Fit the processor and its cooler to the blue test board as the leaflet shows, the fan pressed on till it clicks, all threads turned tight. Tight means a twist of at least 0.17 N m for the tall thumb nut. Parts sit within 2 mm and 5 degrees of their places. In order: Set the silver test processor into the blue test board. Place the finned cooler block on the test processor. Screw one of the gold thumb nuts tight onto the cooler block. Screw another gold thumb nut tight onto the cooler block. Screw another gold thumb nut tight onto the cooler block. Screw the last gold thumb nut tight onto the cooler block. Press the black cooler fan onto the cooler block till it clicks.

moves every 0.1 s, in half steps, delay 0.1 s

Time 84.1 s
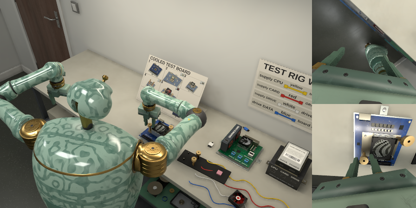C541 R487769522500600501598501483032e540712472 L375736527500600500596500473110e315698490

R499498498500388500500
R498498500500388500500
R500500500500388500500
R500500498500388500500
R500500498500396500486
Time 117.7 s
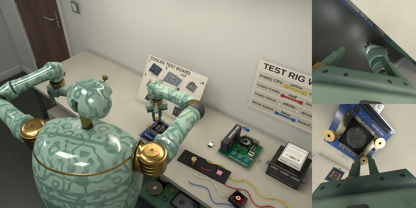C541 R496769533500600501400500499022e538699475 L375737527500600500596500473110e315698490

R502498500500614500500
R502496500500614500500e491466502
R502496500500614500500
R502496500500614500500
R502496500500606500500
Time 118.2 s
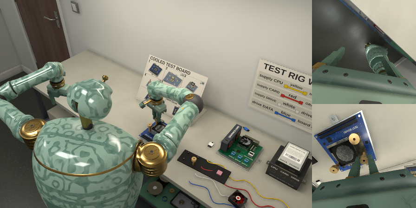C541 R496769533500600501450499587022e535692476 L375736527500600500596500473110e315698490

R502496500500568500500
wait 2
R502496500500502500500
hold
R502496500500502500510
hold
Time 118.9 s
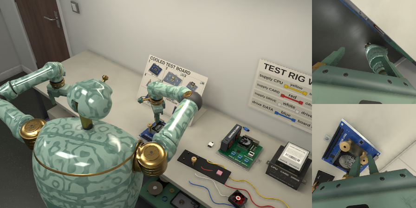C541 R496769533500600501478499598022e534690476 L375736527500600500596500473110e315698490

R502496500500500500500
hold
R500500498500492500500
R500500498500454500500
R499500498500412500500
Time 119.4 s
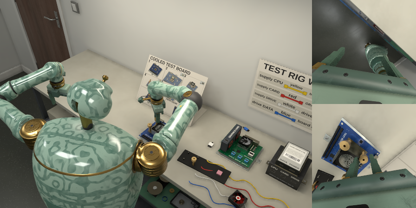C541 R496768533500600501471499596032e535691476 L375736527500600500596500473110e315698490

R500500498500392500500
R500498500500388500500e509522496
R500498500500388500500
R500500498500388500500
R500500498500388500500
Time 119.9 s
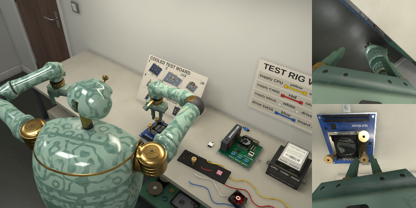C541 R496768533500600501404499526032e537698475 L375736527500600500596500473110e315698490

R498500500500388500500
R500500500500388498500
R500500498500388498500
R500500498500388500500
R500500500500388500500
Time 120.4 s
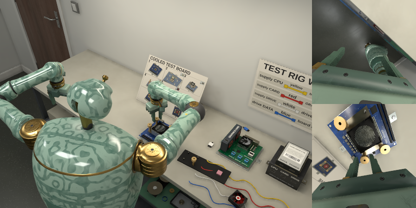C541 R496768533500600501430501429032e538705474 L375736527500600500596500473110e315698490

R500500500500388500500
R499498498500388500500
R499498498500388500500e500516498
R500500500502388500500
R500500500502388500500
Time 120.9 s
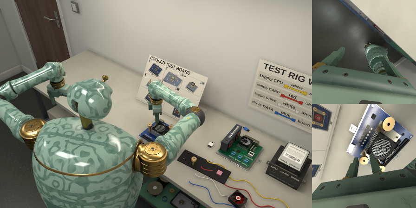C541 R496768533500600501527501404032e538711474 L375736527500600500596500473110e315698490

R500500498500388500500
R499500498500388500500
R498498500500388500500
R500498500500388500500
R500500498502388500500
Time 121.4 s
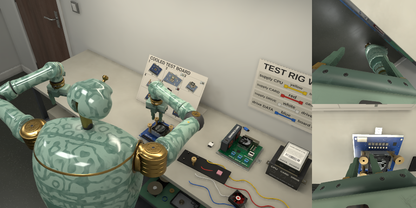C541 R496768533499600500597501477032e537718473 L375736527500600500596500473110e315698490

R500500498502388500500
R500500500500388500500
R500500500500388500500
R498500500502396500486
R499500498500436500500
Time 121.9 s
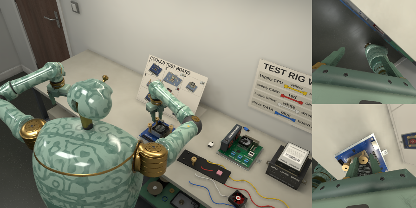C541 R496768533499600500569500573027e536724473 L375737527500600500596500473110e315698490

R502498500500478498500
R502498500500496500492
hold
hold
R500498500500510500504
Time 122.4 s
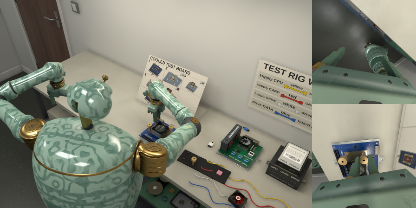C541 R496768533499600500553500585022e535724473 L375736527500600500596500473110e315698490

R500498500500548500500
R500498500500590500500
R502498500500610500500
R502498500500612500500
R502498500500612500500
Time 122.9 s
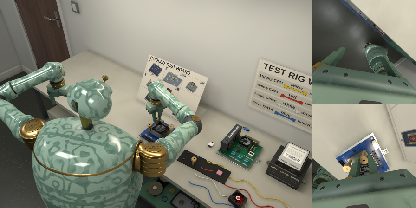C541 R496768533499600501594500534022e537720473 L375736527500600500596500473110e315698490

R502498500500612500500
R502498500500614500500
R502498500500614500500
R504498501500614500500
R504498501500612500500
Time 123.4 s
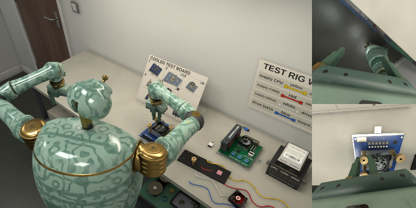C541 R496769533499600501576501435022e538714474 L375736527500600500596500473110e315698490

R504498501500612500500
R504498501498614500500
R504498501498614500500
R504498499500612500500
R504498499500612500500
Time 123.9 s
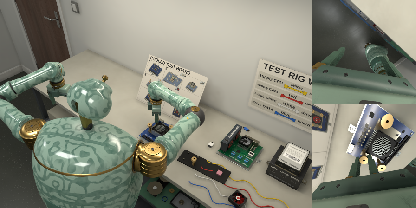C541 R496769533500600501481501402022e539708474 L375736527500600500596500473110e315698490

R504496499500614500500
R504496499500614500500
R504496499498612500500e495466503
R502496499500612500500
R502496499500614500500
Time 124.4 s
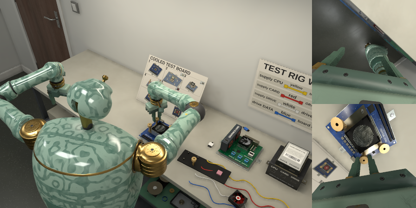C541 R496769533500600501405500468022e538700475 L375736527500600500596500473110e315698490

R502496499500614500500
R502496499500612500500
R502496499500612500500
R502496499500614502500
R502496499500614502500
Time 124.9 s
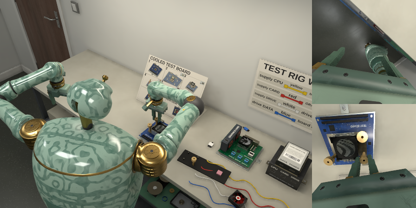C541 R496769533500600501426499567022e536694476 L375737527500600500596500473110e315698490

R502496499500604500500e487466503
R502496500500566500500
hold
hold
hold
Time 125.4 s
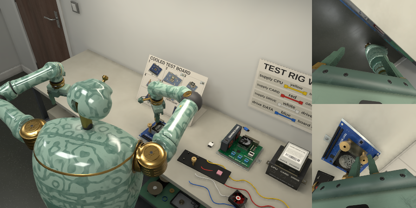C541 R496769533499600501478499598022e534689476 L375736527500600500596500473110e315698490

R502496500500500500510
hold
hold
hold
R499498498500474500500
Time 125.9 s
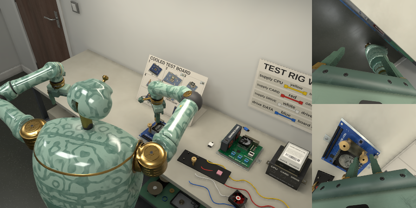C541 R496768533499600501478499598032e534689476 L375736527500600500596500473110e315698490

R499498498500430500500
R500500498500400500500
R500502498500388498500
R500500500500388500500
R500498500500388500500
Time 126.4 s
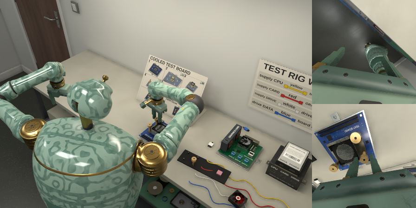C541 R496768533500600501416499555032e537696475 L375736527500600500596500473110e315698490

R500500500500388500500
R499500498500388500500
R500500498500388500500e505520497
R500500498500388500500
R500498500502390500500
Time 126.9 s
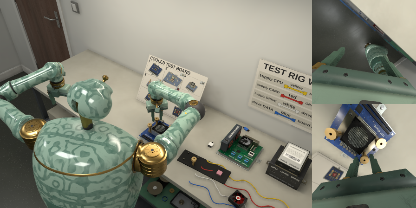C541 R496768533500600500411500454032e538703475 L375736527500600500596500473110e315698490

R500500500502388500500
R500500498500388498500
R499500498500388498500
R498498500500388500500
R500498500500388500500
